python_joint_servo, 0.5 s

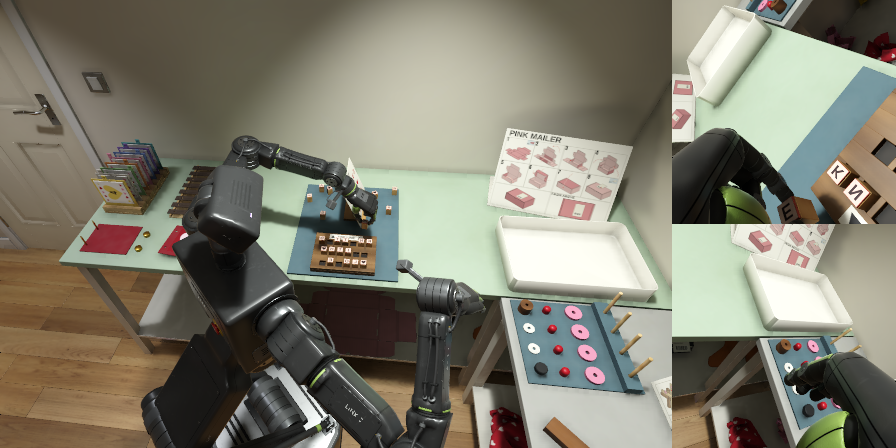R joints 32 83 10 125 87 -97 34, 360 -375 291, 0 0 -100, 100 0 0, 96, tips 15 -12 123, 21 106 124, 4 106 125, -13 107 122, -28 104 102. L joints 95 42 -102 98 84 -45 0, 538 110 105, 12 9 -99, -55 84 1, 7, tips 15 -31 124, 16 -61 125, 7 -44 67, -9 -40 59, -21 -39 53. Torso joints 348. Base. Camera -138 -607 1107, 42 55 -72, 78 -62 -2
right.servo_j([0.551, 1.449, 0.169, 2.182, 1.515, -1.701, 0.593])
right.gripper.move(0.096)
right.move_thumb(0.015, -0.012, 0.123)
right.move_index(0.021, 0.106, 0.124)
right.move_middle(0.004, 0.106, 0.125)
right.move_ring(-0.013, 0.107, 0.122)
right.move_little(-0.028, 0.104, 0.102)
left.servo_j([1.662, 0.731, -1.774, 1.710, 1.471, -0.782, -0.002])
left.gripper.move(0.007)
left.move_thumb(0.015, -0.031, 0.124)
left.move_index(0.016, -0.061, 0.125)
left.move_middle(0.007, -0.044, 0.067)
left.move_ring(-0.009, -0.040, 0.059)
left.move_little(-0.021, -0.039, 0.053)
torso.move(0.348)
base.move(0.000, 0.000, 0.000)

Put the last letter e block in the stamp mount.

right.servo_j([0.548, 1.445, 0.172, 2.182, 1.511, -1.703, 0.591])
left.servo_j([1.575, 0.793, -1.643, 1.686, 1.967, -1.019, -0.950])
left.gripper.move(0.000)
left.move_thumb(0.017, -0.044, 0.120)
left.move_index(0.017, -0.049, 0.121)
left.move_middle(0.007, -0.045, 0.063)
left.move_ring(-0.010, -0.041, 0.056)
left.move_little(-0.021, -0.041, 0.051)
